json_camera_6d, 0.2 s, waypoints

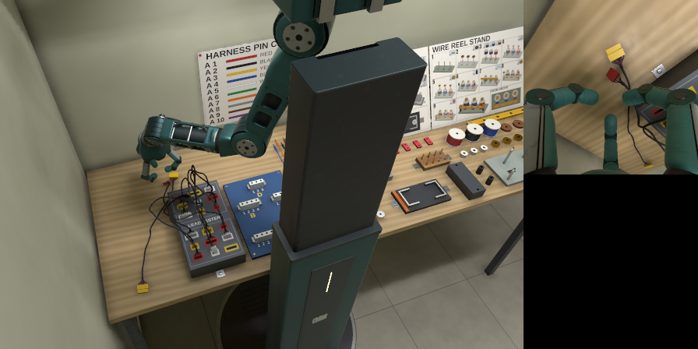R -319 -8 1431, -1 66 75, 60 60 -52, 35, tips 0 -26 137, 22 13 136, -22 13 136. Base. Camera 1924, 2 -67 -75
{"arm": {"position": [-0.319, -0.008, 1.431], "rotation": [0.798, -0.451, 0.399, 0.602, 0.605, -0.521], "gripper": 0.035, "thumb": [0.000, -0.026, 0.137], "index": [0.022, 0.013, 0.136], "middle": [-0.022, 0.013, 0.136]}, "base": [0.000, 0.000, 0.000]}

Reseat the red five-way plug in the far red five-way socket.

{"arm": {"position": [-0.319, -0.005, 1.439], "rotation": [0.795, -0.448, 0.409, 0.606, 0.604, -0.517], "gripper": 0.035, "thumb": [0.000, -0.026, 0.136], "index": [0.022, 0.013, 0.136], "middle": [-0.022, 0.013, 0.137]}, "base": [0.000, 0.000, 0.000]}
